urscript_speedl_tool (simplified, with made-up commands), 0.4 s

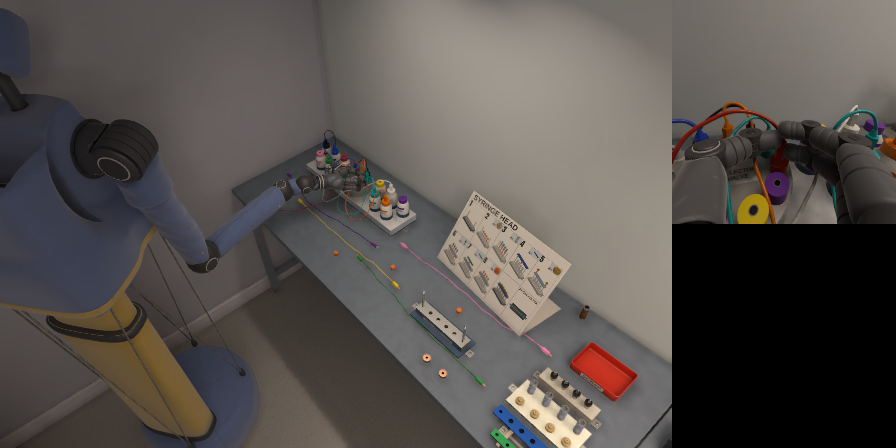R -13 1267 1565, 93 19 33, 34 -6 -94, 0, tips 0 -13 161, 15 2 158, -15 11 161. Base. Camera 1402, -7 70 71, 99 10 0

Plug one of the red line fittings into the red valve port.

speedl(in_tool([-0.021, -0.001, 0.003, 0.00, 0.00, 0.00]), a=5)
rq_move(255)
set_thumb([0.000, 0.000, 0.000])
set_index([0.000, 0.000, 0.000])
set_middle([0.000, 0.000, 0.000])
set_base([0.000, 0.000, 0.000])
